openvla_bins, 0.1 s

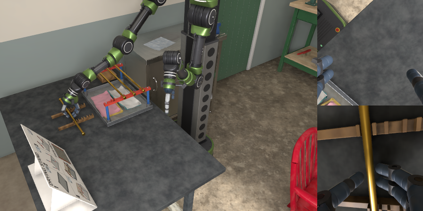R -537 57 1727, -14 84 52, 82 -20 54, 17, tips 0 -18 146, 12 17 147, -12 16 147. L 53 -11 1451, 0 80 60, -18 59 -78, 113, tips 0 66 146, 12 -64 146, -12 -64 147. Base. Camera 1918, 0 -80 -61

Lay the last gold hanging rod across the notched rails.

127 128 128 128 128 128 35 128 128 128 128 128 128 128 128 128 128 128 128 128 128 128 228 128 128 128 128 128 128 128 128 128 128 128 128
